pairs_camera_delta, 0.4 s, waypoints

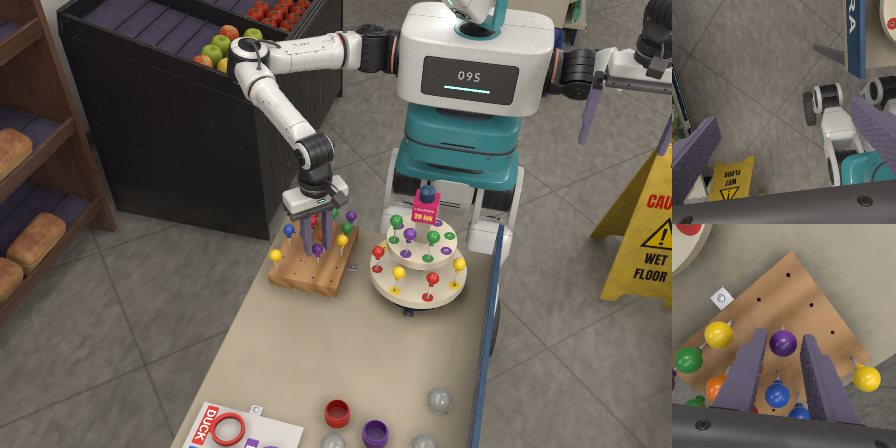R -42 49 1365, 0 73 69, -89 31 -33, 33. L 531 -153 1148, 0 73 68, -97 -17 19, 128. Base. Camera 1027, 0 -73 -68

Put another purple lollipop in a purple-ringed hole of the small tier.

R: position x=+0 y=+4 z=+4 rotation rx=-0.1 ry=+0.0 rz=+0.0 grip=-13 | L: position x=+0 y=+0 z=+0 | base forward=+0 left=+0 turn_left=+0.0
